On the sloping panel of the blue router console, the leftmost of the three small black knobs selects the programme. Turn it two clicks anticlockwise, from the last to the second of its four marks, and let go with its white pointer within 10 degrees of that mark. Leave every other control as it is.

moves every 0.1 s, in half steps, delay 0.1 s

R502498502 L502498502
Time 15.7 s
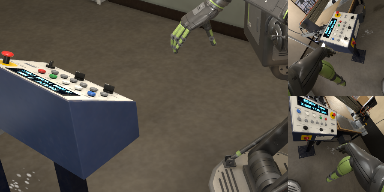C534 R505662663501600500400501492096t515488623i521606624m504606625r487607622l472604602e540635738 L527671573500600501600500509096t515512623i521394624m504394625r487393622l472396602e608644529

Le506492505
Le515482512
Le520474516
Le524470519
Lt500497501i500503501m500504500r500504500l500502501e524472519
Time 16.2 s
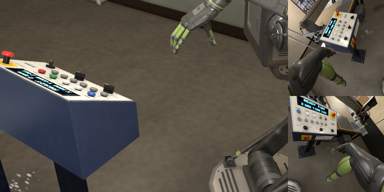C534 R505662663501600500400501492096t515488623i521606624m504606625r487607622l472604602e540635738 L527671573501600501600499509096t515512623i521394624m504394625r487393622l472396602e612639532

L511512493496508500500t500489501i500512501m500512500r500512500l500509505
L520532482494518499500t500488501m500512500r500512500l500508504
L527550469490528499500t500488500i500511500m500512500r500512500l501507503
L530562463488532497500t500489500i500511500m500512500r500512500l501511503
L530564465488532497500t500488500i500512500m500512500r500512500l500513502
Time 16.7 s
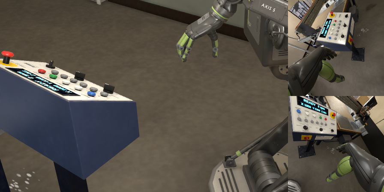C534 R505662663501600500400501492096t515488623i521606624m504606625r487607622l472604602e540635738 L532682567501600494600498491069t515496624i521411626m504411625r488411622l473411609e615654525

L525560470490532497500t500488500i500511500m500511500r500511500l499510500
L518562478488532497500t500491500i500502500m500502500r500504500l499502499e442676478
L514570479488532497500t500499500i500503500m500503500r500503500e438676500
L499574486488532497500t500496500i500504500m500502500r500502500l500501500e465630512
L478566502486536497500t501481496i500513498m500508498l500502500e487548509
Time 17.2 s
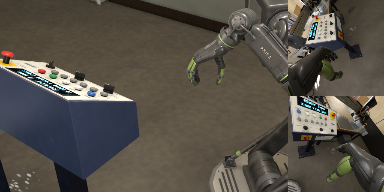C534 R505663663501600500400501492096t515488623i521606624m504606625r487607622l472604602e540635738 L535702561499599484591494458045t515483624i521423626m504422625r488421622l472419609e603697521

L460546518486534497500t500495499i500503499m500502499e482496500
L455526525490526497500t500505500i500497500m500499500e462490500
L455510527492522499500m500498501e437508509
L451502531492524499500m500499501e422520516
L440500538490530499500e403524528
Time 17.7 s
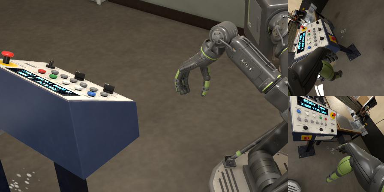C534 R505662663501600500400501492096t515488623i521606624m504606625r487607622l472604602e540635738 L523707566497597476578488439045t515483624i521423625m504423625r488422622l472420609e591698523

L433496545490534497500e389520539
L431492547488536497500
L431490547488536499500e409496543
L431490547488536499500e421482540
L431490543488534499500e430474539
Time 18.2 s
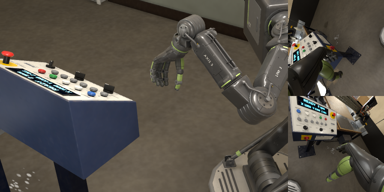C534 R505662663501600500400501492096t515488623i521606624m504606625r487607622l472604602e540635738 L504706578490594468554478419046t515484624i521423625m504422625r488422622l472420609e564699534

L431490543490534499500e433470541
L431490541490536499500e437472546
L429492541488536499500
L430492539488536501500
L428494539490536501500
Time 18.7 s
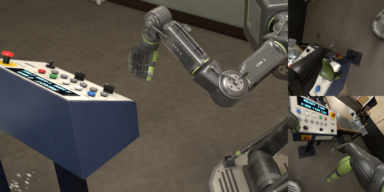C534 R505662663501600500400501492096t515488623i521606624m504606625r487607622l472604602e540635738 L484704589480591463524467409046t515484624i521423625m504422625r488422622l472420609e546692548

L428496535490534499500
L426498533488536499500
L433498529488534501500
L445500524492528501500
L460500516494520499500
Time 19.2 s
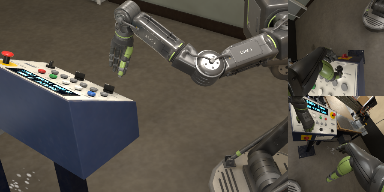C534 R505663663501600500400501492096t515488623i521606624m504606625r487607622l472604602e540635738 L465704597470587462495459409046t515484624i521423625m504422625r488422622l472420609e534684565

L477500508496512500500
L492498503
hold
hold
hold
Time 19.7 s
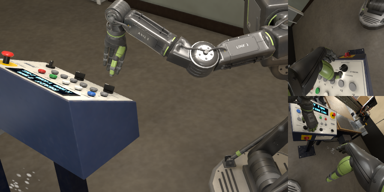C534 R505662663501600500400501492096t515488623i521606624m504606625r487607622l472604602e540635738 L461704598468587462490457410046t515484624i521423625m504422625r488422622l472420609e532682569

hold
hold
hold
L504496502
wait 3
L496512496t500495500i500505500m500505500r500505500l500504500
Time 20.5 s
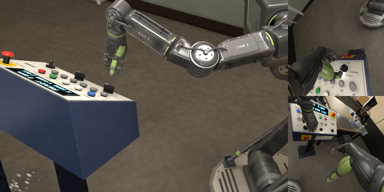C534 R505662663501600500400501492096t515488623i521606624m504606625r487607622l472604602e540635738 L461704598468587462490457410046t515484624i521423625m504422625r488422622l472420609e532682569

L489528489498502502500
L485534486t500495500i500505500m500505500r500505500l500504500
L487532487t500497500i500504500m500505500r500505500l500504500
L491528489t500497500i500504500m500505500r500505500l500504500
L495522489500502500500t500497500i500504500m500505500r500505500l501504500
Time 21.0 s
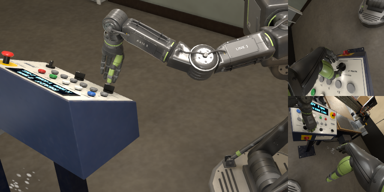C534 R505662663501600500400501492096t515488623i521606624m504606625r487607622l472604602e540635738 L457712595468586461490456411032t515477624i521430625m504431625r488430622l472427609e532685569

L497514492t500497500i500504500m500505500r500505500l501505500
L498510496t500497500i500504500m500505500r500505500l500505500
L498506498t500497500i500504500m500505500r500505500l500505500
L500504498t499502500i500504500m500505500r500505500l500505500
Li500505500m500505500r500505500l500506500
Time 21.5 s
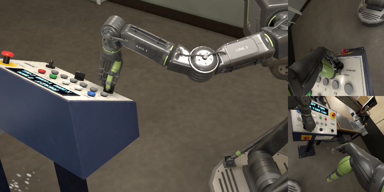C534 R505662663501600500400501492096t515488623i521606624m504606625r487607622l472604602e540635738 L456716594467586462489456411021t515475624i521437625m504439626r488439622l472435610e532686570

L502500498i500505500m500505500r500505500l500506500
Lt500501500i500505500m500505500r500505500l500506500
Li500505500m500501499r500506500l500506500
L502498500i500505500m500500499r500506500l500506500
Lt501494499i500502499m500503499r500504500
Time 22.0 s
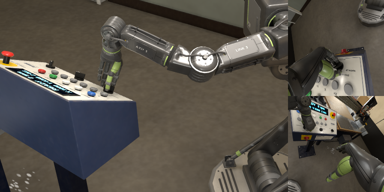C534 R505662663501600500400501492096t515488623i521606624m504606625r487607622l472604602e540635738 L456716594467586462489456411019t515477624i521443626m504442625r488447622l472444610e532686570

Lt502481496i499508496m500507498
Lt503468489i499515493m500510496
Lt504466484i499520490m501512494
hold
L502496498502498502500t504469485i499522490m501515494r500503500l500503500
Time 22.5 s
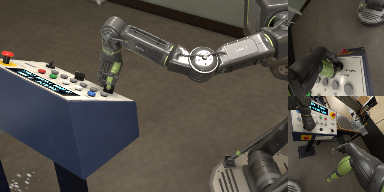C534 R505662663501600500400501492096t515488623i521606624m504606625r487607622l472604602e540635738 L456716594468587462489456411005t516464622i519444625m505444625r488449622l472446610e532686570

L502496500503488506500i500523490
L502496500507476511500m501515493
L502496498512462515500t504469484
L502496496516454520500
L504498496518450522500i497520490m498517492
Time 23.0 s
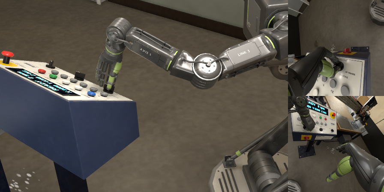C534 R505663663501600500400501492096t515488623i521606624m504606625r487607622l472604602e540635738 L456716594467586462516465408005t515465622i523447625m508443626r488451622l472449610e536692563

L502498496520448524500e528532461
L502498496520448522500t508468484i497518491m495519491
L503498494518446522500
L501498494518446522500t512467483m495521489
L503498494518446522500
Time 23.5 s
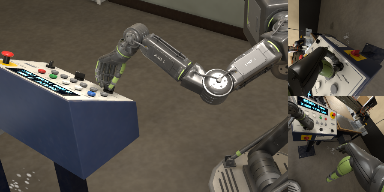C534 R505663663501600500400501492096t515488623i521606624m504606625r487607622l472604602e540635738 L456716594467587462562489422005t513465622i523448625m508443626r488451622l472449610e543700555

L505498494518448522500
L505498494518448522500t509467483m501516492
L504500496516450520500
L506500497514456518500i496521489m503514493
R504498500 L506500499511466513500
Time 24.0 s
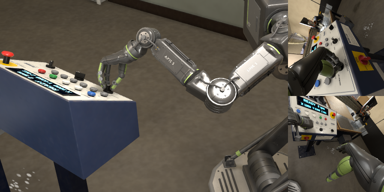C534 R505663663501600500400501492096t515488623i521606624m504606625r487607622l472604602e540635738 L456715594467587462589514456004t518465622i523445626m502446626r488451622l472449610e545707555

L506502499509474509500
hold
L504500498500494502500t506469484m501516491
hold
hold
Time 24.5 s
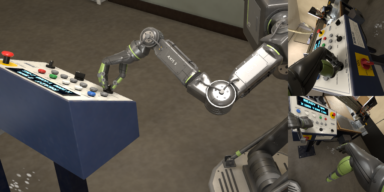C534 R505663663501600500400501492096t515488623i521606624m504606625r487607622l472604602e540635738 L456715594467586462592520467004t516465622i520445625m500445626r488451622l472449610e545709556

Lm505514493
Lt505475489i500517492m504512494
Lt501491497i500506498m500504498
L506500501t499501500i499499500m496500500r500499500l500499500
L506498501t499503500i498497500m497497500r500496500l500496500
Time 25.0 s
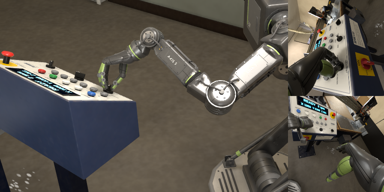C534 R505663663501600500400501492096t515488623i521606624m504606625r487607622l472604602e540635738 L456715594467586461592520467008t516466623i521442626m501443627r488451622l472449610e545709556

L506496501t500505500i499496500m498496499r500494500l500495500
L506490503t499517501i499484499m499485499r500477500l500476500
L509482507t499525502i500473499m500470498r500472501l499473501
L514466516t499519501i501478499m502480498r500474500
L520450524i501489500m501489499l501486499
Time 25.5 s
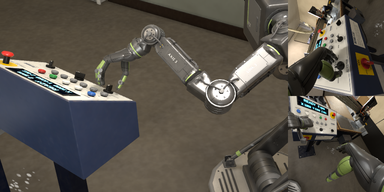C534 R505663663501600500400501492096t515488623i521606624m504606625r487607622l472604602e540635738 L458712595468586461592520468056t515489624i520418625m500416625r487422623l471421611e544707557

L523438529t500502500m504499500r500493499
L525436529
L523442527
L518452520
L513466513
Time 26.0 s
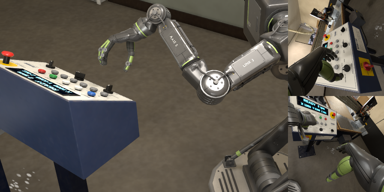C534 R505663663501600500400501492096t515488623i521606624m504606625r487607622l472604602e540635738 L463696602468586461592520468060t515491624i521415625m504415625r487415622l472413610e539700561

L509476511
hold
L504494502
hold
hold
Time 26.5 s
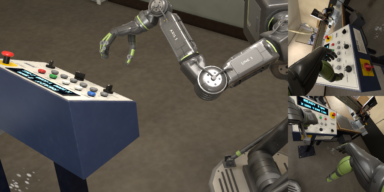C534 R505663663501600500400501492096t515488623i521606624m504606625r487607622l472604602e540635738 L464694603468586461593520468060t515491624i521415625m504415625r487415622l472413610e538699562

hold
hold
hold
hold
hold
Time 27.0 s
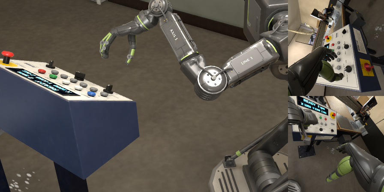C534 R505663663501600500400501492096t515488623i521606624m504606625r487607622l472604602e540635738 L464694603468586461592520468060t515491624i521415625m504415625r487415622l472413610e538699562

done
